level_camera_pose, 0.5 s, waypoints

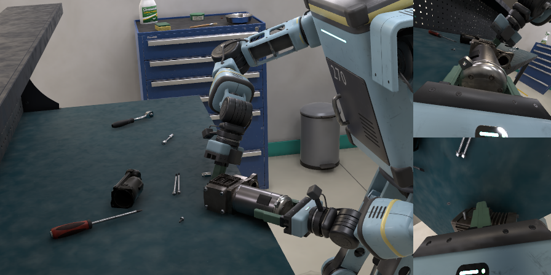R -13 665 1431, -31 90 -30, 53 43 73, 0. L 115 665 1307, -82 -1 58, 58 -1 82, 72. Base. Camera 697, -2 34 94, 100 5 0
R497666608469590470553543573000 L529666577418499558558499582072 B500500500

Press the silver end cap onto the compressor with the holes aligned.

R502666604473590466552543573000 L526666579419498558558499581062
